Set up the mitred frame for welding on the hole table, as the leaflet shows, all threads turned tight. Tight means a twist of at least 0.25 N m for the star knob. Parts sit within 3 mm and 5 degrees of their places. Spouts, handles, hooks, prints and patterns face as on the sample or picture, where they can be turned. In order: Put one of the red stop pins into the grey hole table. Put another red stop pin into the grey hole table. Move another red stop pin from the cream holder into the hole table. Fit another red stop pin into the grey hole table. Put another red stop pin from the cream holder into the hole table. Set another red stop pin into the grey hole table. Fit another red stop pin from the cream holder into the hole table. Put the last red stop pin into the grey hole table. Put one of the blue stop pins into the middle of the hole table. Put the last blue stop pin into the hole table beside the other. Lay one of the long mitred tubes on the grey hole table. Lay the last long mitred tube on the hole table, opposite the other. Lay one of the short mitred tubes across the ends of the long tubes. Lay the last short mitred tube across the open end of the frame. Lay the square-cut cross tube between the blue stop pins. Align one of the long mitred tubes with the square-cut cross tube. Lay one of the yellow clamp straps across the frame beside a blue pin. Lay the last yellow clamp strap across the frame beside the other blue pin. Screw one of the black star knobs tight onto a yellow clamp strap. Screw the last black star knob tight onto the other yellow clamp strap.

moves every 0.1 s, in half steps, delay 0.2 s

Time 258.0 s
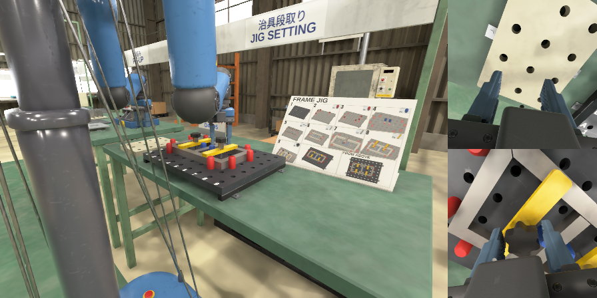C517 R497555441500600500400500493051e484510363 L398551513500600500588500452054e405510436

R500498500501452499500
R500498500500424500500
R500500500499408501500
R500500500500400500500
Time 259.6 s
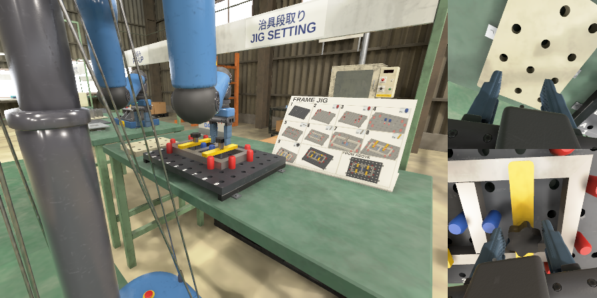C517 R496555441500600501586501450051e484510363 L398551513500600500588500452054e405510436

R500498500500398500500
R501498499500398500500
R500500500500398500500
R500500500500398500500
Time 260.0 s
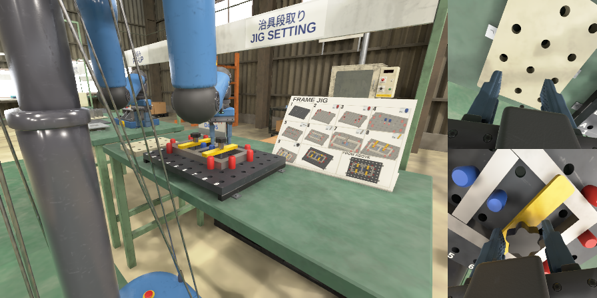C517 R496555441500600500597500525051e484510363 L398551513500600500588500452054e405510436

R500500500500398500500
R500500500499398499500
R500500500500398497500
R500498500500398500500
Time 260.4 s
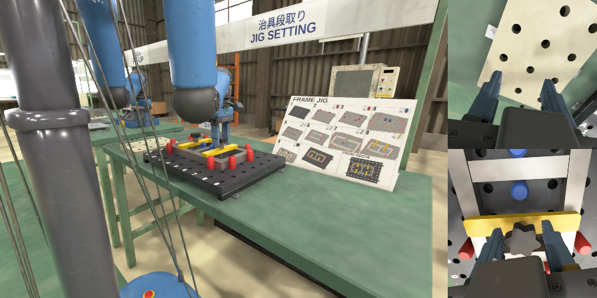C517 R497555441500600500552500586051e484510363 L398551513500600500588500452054e405510436

R499498499500398500500
R500500500500404500500
R500500500500414500500
R500500500500438500500
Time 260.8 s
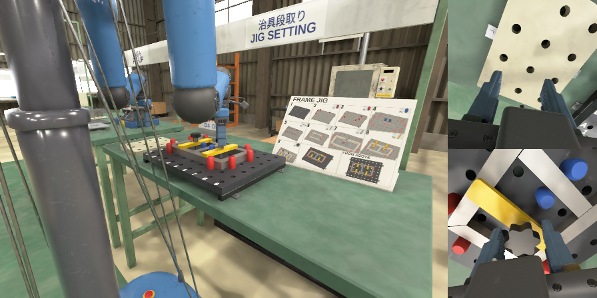C517 R496555441500600500477500597051e484510363 L398551513500600500588500452054e405510436

R500500500500472500500
hold
hold
R501500499500500500460
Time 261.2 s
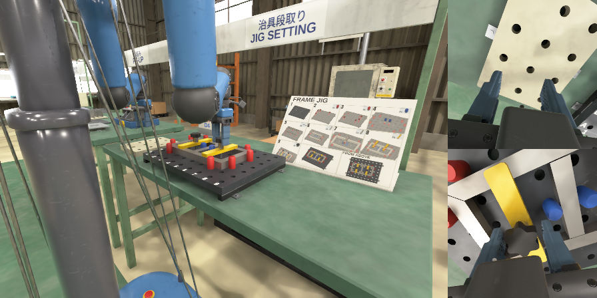C517 R496555441500600500444500583051e484510363 L398551513500600500588500452054e405510436

R501500499500500500460
R499498499500500500460
hold
R500500500500500500460
R500500500500500500490
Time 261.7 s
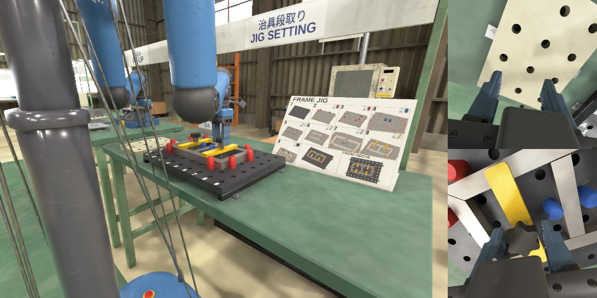C517 R497555441500600500444500583047e484510363 L398551513500600500588500452054e405510436

R500500500500506500490
R500500500500532500490
R500500500500564500500
R500500500500586500500
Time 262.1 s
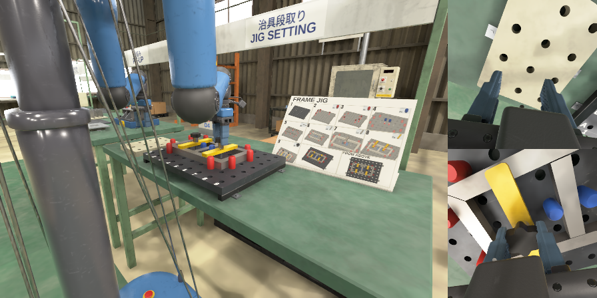C517 R497554441500600500445500584037e484510363 L398551513500600500588500452054e405510436

R500500500500596500500
R500500500500600500500
R500500500500602500500
R500500500500602500500
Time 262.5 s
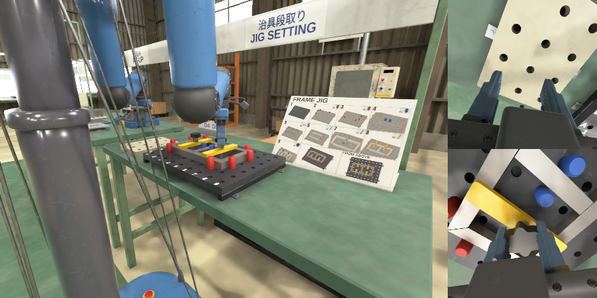C517 R496555441500600500501500600037e484510363 L398551513500600500588500452054e405510436

R500500500501602499500
R500500500503602500500
R500500500503604500500
R500500500501604499500
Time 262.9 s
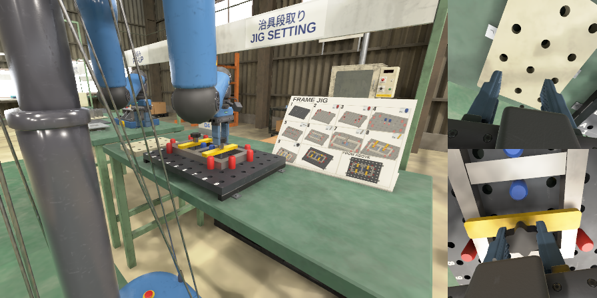C517 R497555441500600500571500571037e484510363 L398551513500600500588500452054e405510436

R500500500501602499500
R500500500503602500500
R500500500501602499500
R500500500501602499500
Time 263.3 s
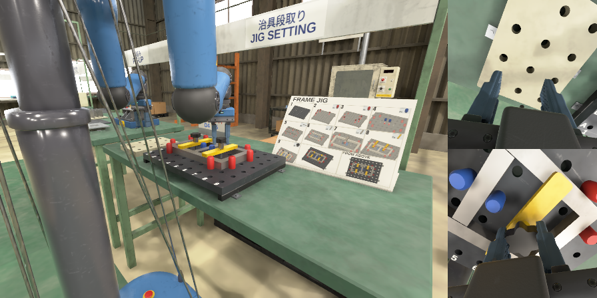C517 R497555441500600500600500501037e484510363 L398551513500600500588500452054e405510436

R500500500501602499500
R499500501501602499500
R499500501501602499500
R499500501501602499500
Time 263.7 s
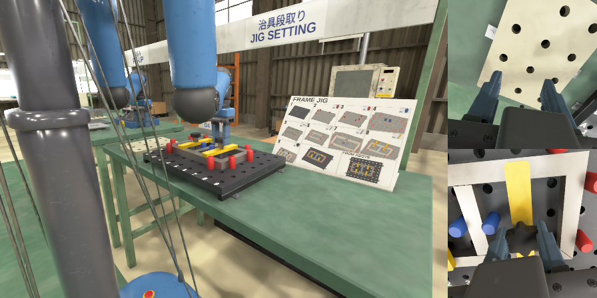C517 R497555441500600500572500431037e484510363 L398551513500600500588500452054e405510436

R499500501501602499500
R499500501501602499500
R499500501501602499500
R499500501501602499500
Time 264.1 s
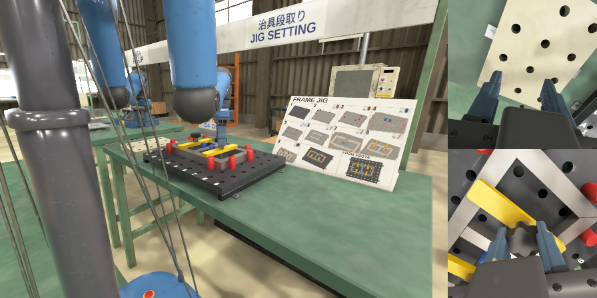C517 R497555441500600500503500400037e484510363 L398551513500600500588500452054e405510436

R499500501501602499500
R499500501501602499500
R499500501501600499500
R499500501500592500500
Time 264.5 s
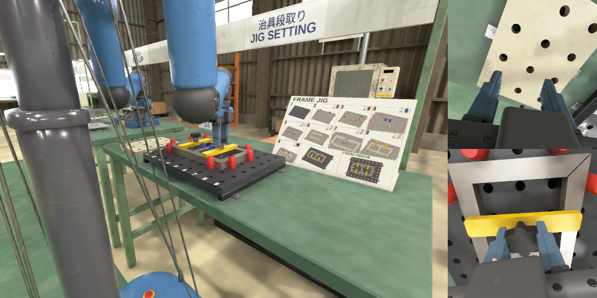C517 R497555441500600500432500426037e484510363 L398551513500600500588500452054e405510436

R499500501500578500500
R499500501501546499500
R499500501500516500500
hold
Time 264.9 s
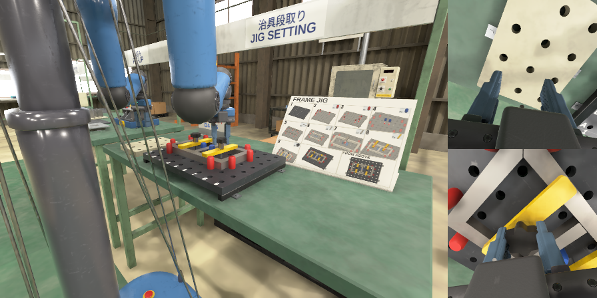C517 R497555441500600500401500486037e484510363 L398551513500600500588500452054e405510436

hold
R500500500
hold
hold
hold
